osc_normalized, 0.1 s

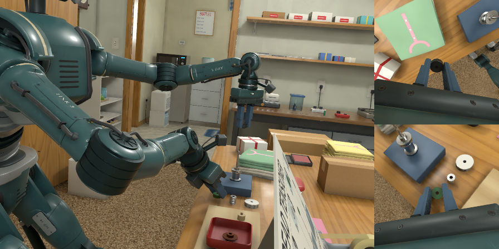R 513 18 27, 52 44 -73, 64 -77 -1, 23. L 606 291 169, 0 0 -100, -83 -56 0, 26. Base. Camera 409 -873 380, 1 98 -19, 100 1 9

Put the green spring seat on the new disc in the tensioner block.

[0.017, 0.025, 0.093, 0.001, 0.000, 0.014, 1.00, 0.000, 0.000, 0.000, 0.000, 0.000, 0.000, 0.78, 0.000, 0.000, 0.000]
